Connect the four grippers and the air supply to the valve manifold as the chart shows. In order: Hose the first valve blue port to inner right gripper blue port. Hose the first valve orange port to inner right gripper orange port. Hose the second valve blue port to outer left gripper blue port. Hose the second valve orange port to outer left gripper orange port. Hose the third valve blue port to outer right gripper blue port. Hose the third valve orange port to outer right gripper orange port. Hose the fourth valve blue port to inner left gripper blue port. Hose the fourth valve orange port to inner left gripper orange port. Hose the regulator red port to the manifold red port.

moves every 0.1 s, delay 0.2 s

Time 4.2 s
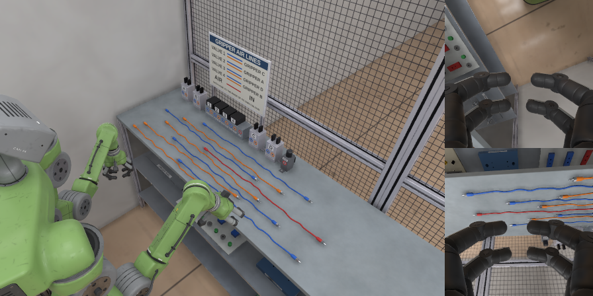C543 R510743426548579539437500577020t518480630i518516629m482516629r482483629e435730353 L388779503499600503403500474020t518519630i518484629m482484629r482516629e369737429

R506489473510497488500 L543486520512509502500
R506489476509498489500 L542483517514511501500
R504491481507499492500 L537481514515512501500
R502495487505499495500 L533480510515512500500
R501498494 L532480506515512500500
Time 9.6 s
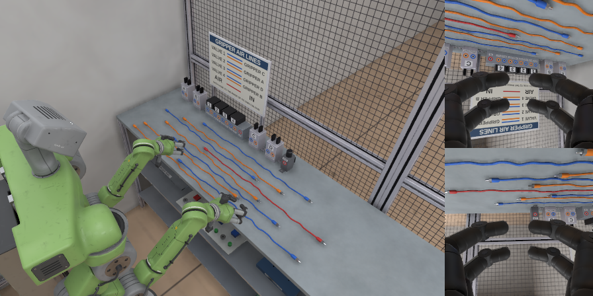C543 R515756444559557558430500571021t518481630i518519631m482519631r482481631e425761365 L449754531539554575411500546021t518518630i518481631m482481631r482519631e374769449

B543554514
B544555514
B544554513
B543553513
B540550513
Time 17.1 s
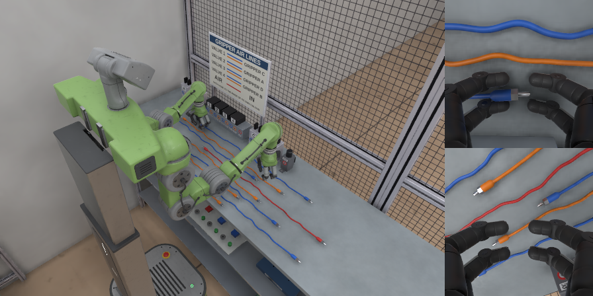C543 R552782505500600500483500598021t518481630i518519631m482519631r482481631e492744461 L470807625500600500434500575021t518518630i518481630m482481631r482519631e427749561

R515500494500511499500 L499471497499494500500
R515499494501511499500 L501473498500488501500
R515499493500511499500 L502481497500483501500
R516499494500511500500 L503486496499481500500
R516500494500511500500 L503489496499480500500
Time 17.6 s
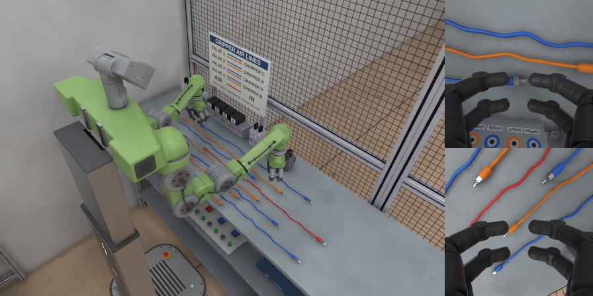C543 R560782503500600500503500600021t518481630i518519631m482519631r482481631e498741462 L469795623500600501425500566021t518518630i518481631m482481631r482519631e427747560

R515499494500511499500 L503491497500480500500
R515499494501511499500 L503492497500481500500
R515499493501511500500 L503492496500481500500
R515499494500511500500 L503492496500481500500
R515499494500511499500 L503494497500481500500
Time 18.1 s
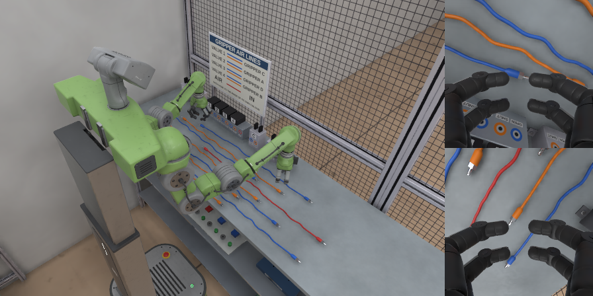C543 R569782500500600500524500597021t518481630i518519631m482519631r482481631e504740463 L471790622500600500406500534021t518518630i518481631m482481631r482519631e428742559

R516499494500511499500 L503494497500480500500
R516499494500511499500 L502494497500480500500
R515499494500511499500 L502494497500481500500
R514499494500511500500 L503494497500481500500
R515499494501511500500 L503494497500481500500
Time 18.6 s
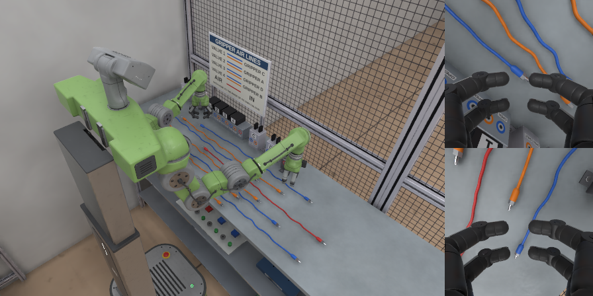C543 R578782497500600499543501590021t518481630i518519631m482519631r482481631e511739463 L473787621500600500400500498021t518518630i518481631m482481631r482519631e428738559

R515500494501511499500 L502495496500480500500
R515500494500511499500 L502494496500480499500
R515499494500511499500 L503495496500481499500
R515498494500511499500 L503494497500481500500
R514499494500511500500 L502494497500482500500
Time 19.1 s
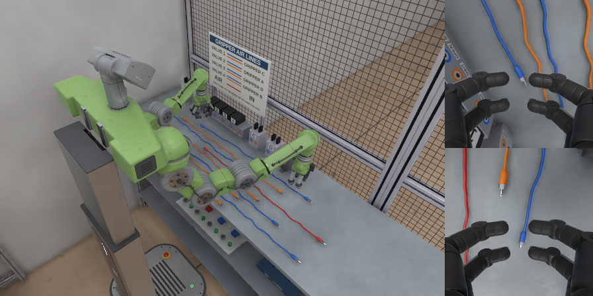C543 R587782494500600500561501579021t518481630i518519631m482519631r482481631e518738463 L475784619500600500407500462021t518518630i518481631m482481631r482519631e429735558

R513499495500510500500 L501495498500484500500
R510499496500507499500 L501497498500487500500
R506499497500505499500 L501497498500490500500
R502499498
L499498499500498500500
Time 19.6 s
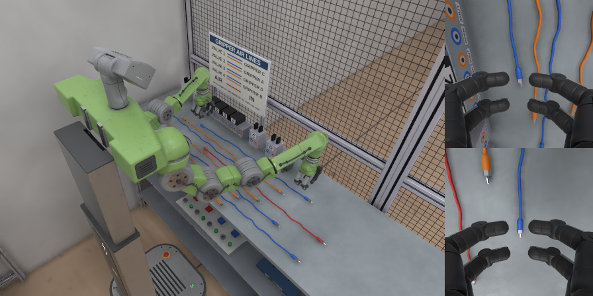C543 R594782492500600499574501568021t518481630i518519631m482519631r482481631e524735463 L477782618500600500422500437021t518518630i518481631m482481631r482519631e430731557

R499498499
hold
L499500499
hold
R498506499 L499506499500499500500
R498518499501501500500 L500518499500495499500
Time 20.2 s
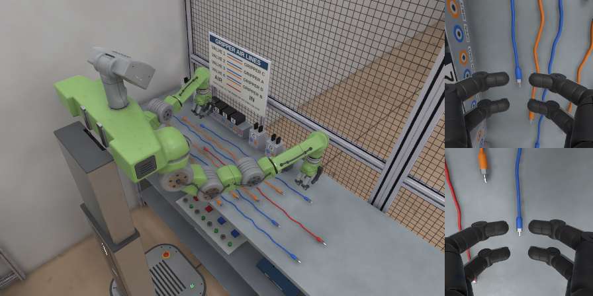C543 R595782491500600499575501567021t518481630i518519631m482519631r482481631e524734463 L477782618500600500425500434021t518518630i518481631m482481631r482519631e430731557

R499531500 L500531499499492499500
R499540500 L500541500500491500500e501522502
R499541500e500515500 L500542500500493500500e502523501
R499536499 L500536499
R499524499 L500524500
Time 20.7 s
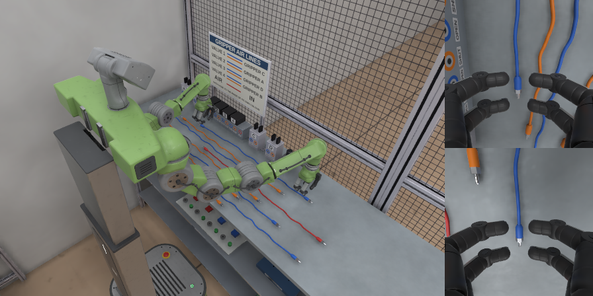C543 R595794492500600500575500566021t518481630i518519631m482519631r482481631e524741462 L477794618500600500432500427021t518518630i518481631m482481631r482519631e430737557

R497518498 L498519499
R498509499 L498510499
hold
hold
R499503500500500500500 Lt500501501
